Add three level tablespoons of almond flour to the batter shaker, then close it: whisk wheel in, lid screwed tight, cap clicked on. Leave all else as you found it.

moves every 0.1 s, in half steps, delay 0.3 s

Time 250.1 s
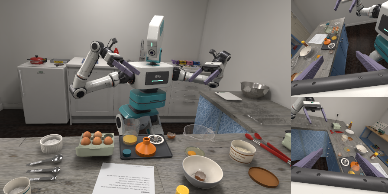C520 R492556497584545471475486404128e404593520 L585566523431558457457515589128e643582602

hold
R500494500 L500496500
R500482500e500482500 L500482500e500482500
R500468500e500468500 L500466500e500466500
R500456500e499454502 L500454500e500456497
R500450500e497448500 L500452500e500454497
R500454500e498454499 L500456500e500458497
R500466500e500466500 L500466500e500466500
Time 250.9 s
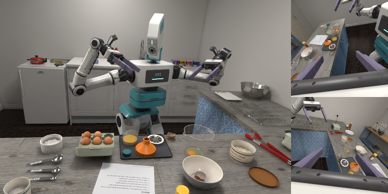C520 R492550497584545471475486404128e404589520 L585561523431558457457515589128e643578602

R500470500e502470501 L500468500e500468500
R500464500e502464501 L500462500e500462500
R500460500e501462498 L500460500e500458503
R500468500e504470498 L500470500e502466504
R500484500e504486498 L500486500e498480506
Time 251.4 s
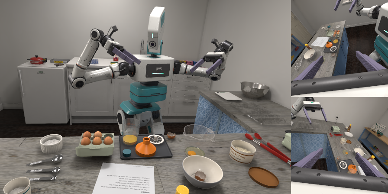C520 R492539497584545471475486404128e403577521 L585550523431558457457515589128e643567601

L500496500
hold
hold
hold
hold
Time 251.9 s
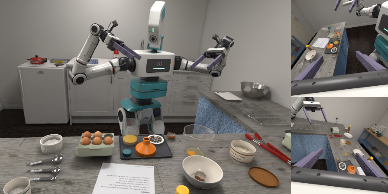C520 R492534497584545471475486404128e404571520 L585544523431558457457515589128e643560602

B500500497
B500500492
B500500484
B500500476
L498500499 B500500468
R497500500 B500500461
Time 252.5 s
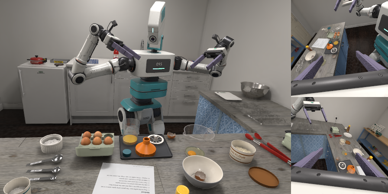C520 R491534497584545470473486405128e403571522 L584544522430558458459515590128e643560601

B500500454
B500500448
L498500499 B500500442
B500500437
B500500432
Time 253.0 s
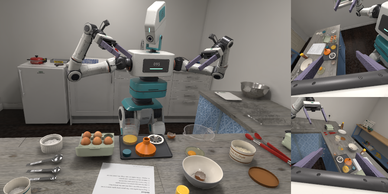C520 R475534501578545458460486410128e393571536 L571544512425558469473515595128e641560583

B500500428
B500500425
B500500423
R499500502 B500500420
B500500419
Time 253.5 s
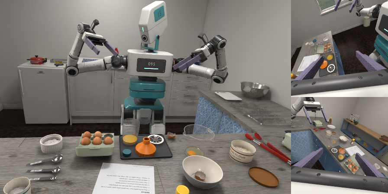C520 R449534514565545439438486423128e379571568 L544544500419558489498515599128e631560552

B500500418
B500500419
B500500420
B500500422
B500500424
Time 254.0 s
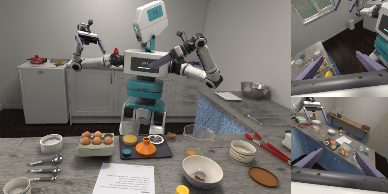C520 R423534538543545422417486446128e374572610 L510544495420558515528515595128e609560518

B500500427
B500500431
B500500436
B500500441
B500500447
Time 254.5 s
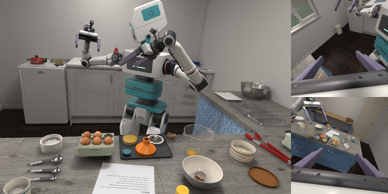C520 R407534567518545413405486472128e381572650 L477544500428558537555515582128e578560493

R500500497 B500500453
B500500460
B500500467
B500500474
L501500498 B500500481
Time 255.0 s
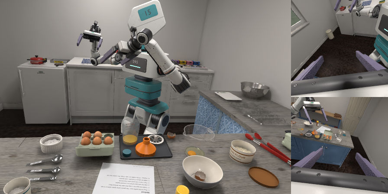C520 R401534589500545411401486493128e394571678 L456544510437558552571515569128e552560481

R501500498 B500500489
L503500500 B501500496
B509500500
B521500501
L496502495 B534500500
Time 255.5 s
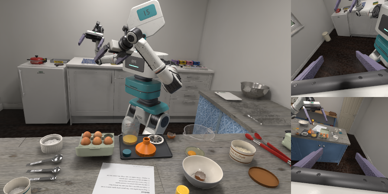C520 R400534597493545411401486500128e401571688 L449544514441558556576515564128e540560478

B545500500
B554500500
B559500500
B561500500
B561500500
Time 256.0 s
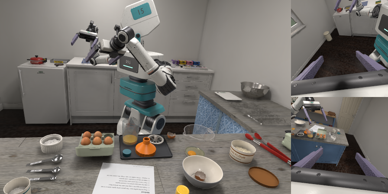C520 R389534586493545411401486500128e391571679 L437544502441558556575516564128e531560468

B557500500
B550500500
R502498501 B541500500
B531500500
B518500500
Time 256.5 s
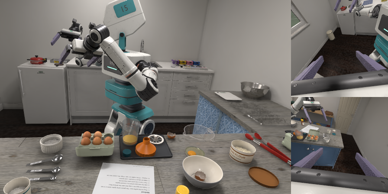C520 R365534562493546411401486500128e368571655 L414544478441558556576515564128e507560445

B506500501
B500500506
B501500514
B503500524
B505500533
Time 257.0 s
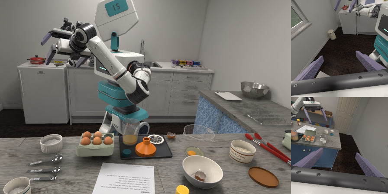C520 R357534553494546411401486500128e357571645 L406544470441558556575515564128e497560434

R501500498 B506500541
R501500498 B507500549
L501500498 B508500556
B508501562
R501500498 B509501567
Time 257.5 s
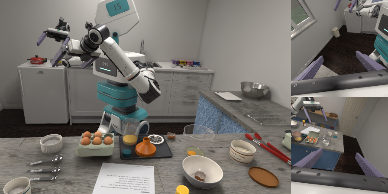C520 R357533539504545411402486488128e348571632 L416544462434558548567515572128e509560437

B509501572
B510500575
B510500578
B510501579
B510501580
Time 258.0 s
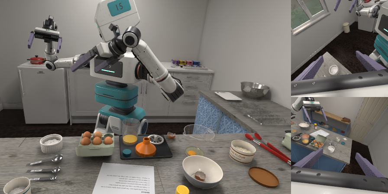C520 R365534507527545415408486464128e332571597 L441544448424558530546515587128e536560447

L503500500 B511501579
B511501577
B510501574
B509501571
B508500566
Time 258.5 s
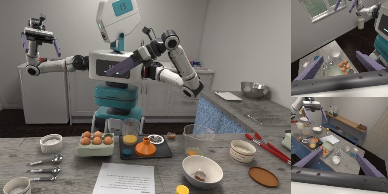C520 R383534474551546427423486437128e325571550 L474544441419558506518515597128e565560468

B507500560
L497500500 B507500554
B506500547
B505500539
B504500530
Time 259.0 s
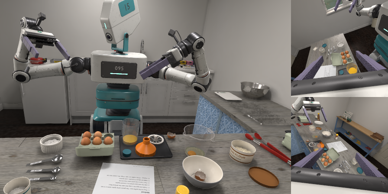C520 R405534451568546443442486420128e330571509 L502544442420558485493515599128e583560493

B503500521
R497500500 L498500499 B502500513
R496500502
L498500499
hold
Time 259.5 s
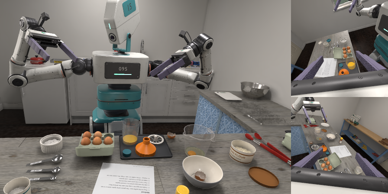C520 R418534443574546451452486413128e338571488 L515544446422558475481515597128e590560508

hold
hold
R499514492500496500495 L514506498500496500500
R494530481502490501481 L532514494502492501500
R491554466504480501500 L561528489503484502500
R489576452506472502478 L586538485503478502497
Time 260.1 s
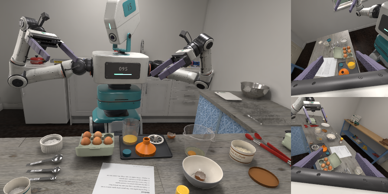C520 R418534443575545451452486413128e338571487 L515544445422558475480515597128e590560508

R486590442508468503500 L603546483502474504500
R483596440506468505484 L613550480502472504496
R483598440506468505500 L617552481503470502500
R483598440506468505485 L617552481506470502500
R481596438505468504500 L614550481505470504500
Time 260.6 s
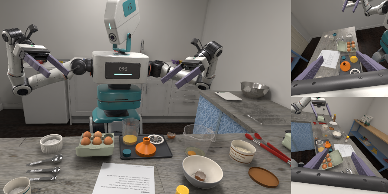C520 R415550432582548470472489405094e342582486 L533552442426557464464513592128e596565521

R481594438505468504485 L614550481503470502497
R479594439505468504500e544500428 L616552482503470502500
R480596440505468504490e562506414 L617552481503470502500
R485602446505472504500e554490425 L617552481503470502500
R487606455504478505497e545478441 L619552482505470504497
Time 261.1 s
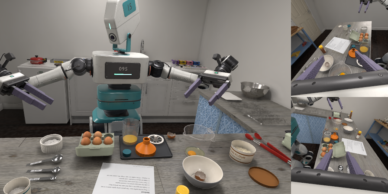C520 R411577416586551501504495400047e345581479 L566567437437556446439508579121e600568537

R489606472501486506500e537492461 L620552483506470502500
R493602482499492504500 L617554481504470501500
R496580492 L610560483503470502500
R498550496 L601568486503472502500
R498524499 L576578489502480501500
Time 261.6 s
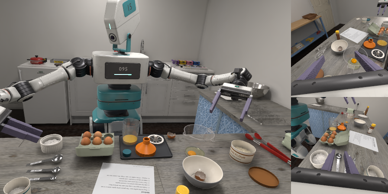C520 R407605403582552524528500404034e359580461 L599581432452556433420503559118e601569541

R500508500 L546582492503488500500
L521568496501494498500
L507544498
L500522500500498500500
hold
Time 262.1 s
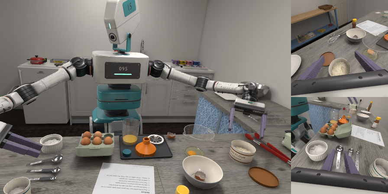C520 R406618402581553525530500404034e363582459 L622601429466557426409500542118e599573538

hold
hold
R498510499500500500497 L501510498
R498522499 L504524498
R498530499500498500500 L506536499
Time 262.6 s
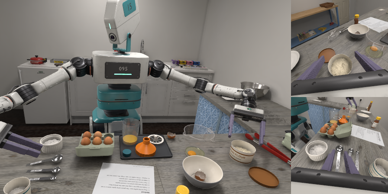C520 R406618402581553525529500404034e363582459 L623607429467557425408500540118e599576538

R496534499 L504540501500500500497
R498532499500500500497 L502544501
R500528500500500500497 L500542500
R500526500 L500536500
R500520500 L500528500500500500497
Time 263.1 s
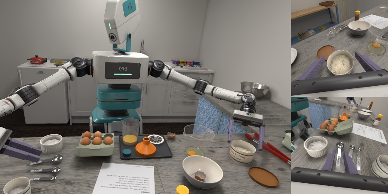C520 R405625402581553526530500405030e365583458 L624615429467557425408500540118e598578537

R500510500 L500516500
L500504500500500500497
L500500500
R500500500500500500497 L500500500500500500497
hold
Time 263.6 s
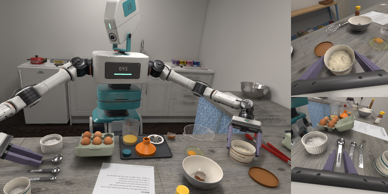C520 R405630402581553526530500405028e367585457 L624622429467557425408500540109e597581536

L500500500500500500497
R500500500500500500497
L500500500501500498497
R500500500500500500497
L500500500500500500497
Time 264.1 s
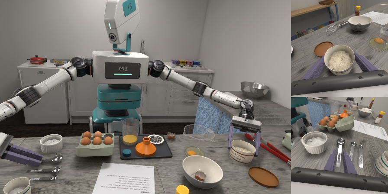C520 R405630402581553526530500405022e367585457 L624622429467557425408500540104e597581536

R500500500500500500497
hold
R500500500500500500497
hold
R500500500500500500497
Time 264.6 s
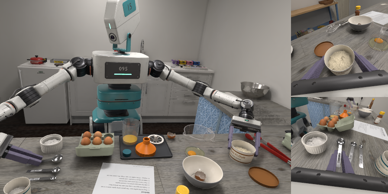C520 R405630402581553526530500405016e367585457 L624622429467557425408500540102e597581536

hold
L500500500500500500497
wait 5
R500484500 L500482500
R500464500 L500462500
R498434499 L500430500
R500412500 L500406500
R503400502 L497394500
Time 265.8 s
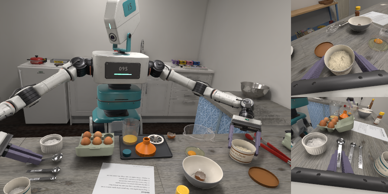C520 R406627402581553526530500405013e366584457 L624620429467558425408500540102e597581536

R508398506502504501500e469466512 L488396499
R525406516504510505500e456472529 L461410495497502498500
R544420531506516509500 L430430493495504496500
R560440543509524512500 L407458490495506496500
R571458551509528514500 L396478489495508496500
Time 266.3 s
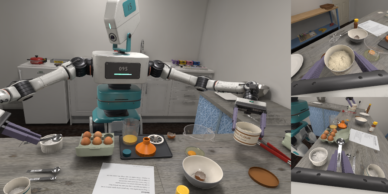C520 R407603402581554524528501404013e360578460 L622595429467558425408500540102e599572537

R579470555511530516500 L390488490495508496500
R583476555511530516500 L390488490495508496500
R583478553509530514500 L393488489495508496500
R583480553509530514500 L393488489494508495500
R583478553509530514500 L390488490494510495500
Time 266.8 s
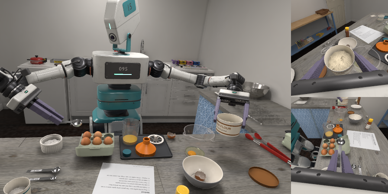C520 R426589416576565510503511401013e346572473 L595586426466556425411506545102e601570546

R584476551509530514500 L390490490496510495500
R584476548509528514500 L390494492495512494500
R584478548509528514500 L392500496492514491500e497504478
R585478547509530514500 L392508501487518488500e496510479
R585478547511530516500 L392516506486522485500
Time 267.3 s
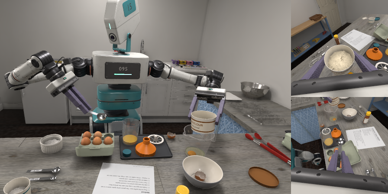C520 R449583431565576495473517405013e347569470 L565583423463555425415513552102e600571544

R586478545511528516500 L393528512485526484500
R589480542510528513500 L396532514482528481500
R593486535510528513500 L400538520481530478500
R595490527509526514500 L406536519481530478500
R599494515508524513500e624436481 L428530516486522485500
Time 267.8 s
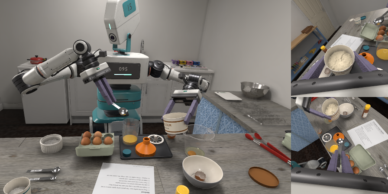C520 R472578443550586486446518418013e373564447 L535588424456552427430532564102e599575537

R595500507507524510500e605432497 L453520512492514491500
R573502500505518506500 L477510508496508495500
R548502496504510505500
R524500498502504501500
R507500500
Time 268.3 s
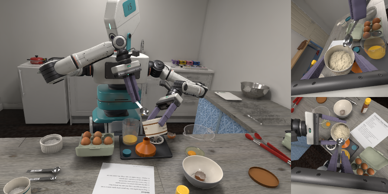C520 R498576448534592483426515435013e408547439 L515596428449549430450550571102e595582532

hold
hold
R507510498506500502493
R516522495512502507493
R523534492519502512493
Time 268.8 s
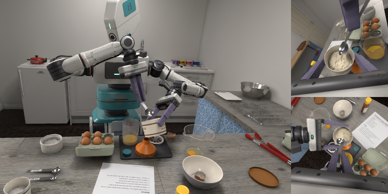C520 R503576448532593483424515437013e415544439 L515596428449550430451550572102e595582531

R527540488520502513500
R525540484514500508500
R520532480508500503500
R518526476
R520522473503502500500
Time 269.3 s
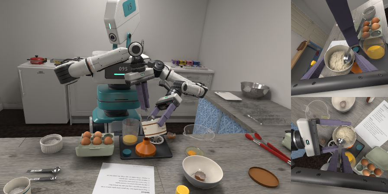C520 R508584446524597496421517440013e422547440 L515596428449550430451550572102e595582532

R523506472506506499500
R523490470509506502500
R518482466508500506500
R511480466506494509500
R504476471503490510500
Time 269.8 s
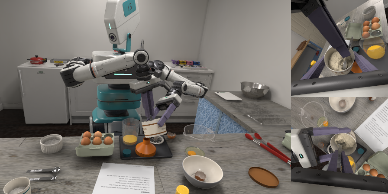C520 R514589439522597502420519443013e428550441 L515596428449550430451550571102e595582532

R500474477500490507500
R496476492500498500500
R492478507502508491500
R489484512509520484500 L500500500
R490494513517526480500
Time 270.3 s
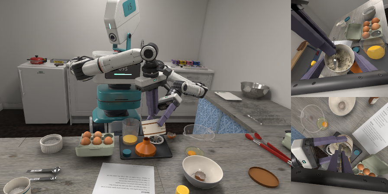C520 R516583432515599508422516439013e438543445 L515596428448550430451550571102e595582531

R493500512522530477500
R493498512522532477500
R492498511522530477500
R493498512522530477500
R493498512522532477500
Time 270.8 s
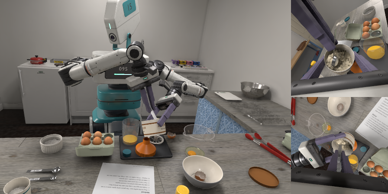C520 R513580435534593515416537461013e426548441 L515596428448550430451550572102e595582531

R493498512522532477500
R493498512522530477500
R493498512521528478500
R494500511518524483500
R495500506512516487500
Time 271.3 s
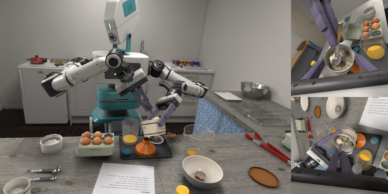C520 R511580438559579519420560497013e409561438 L515596428448550430451550572102e595582531

hold
R499500502501502498500
hold
hold
hold
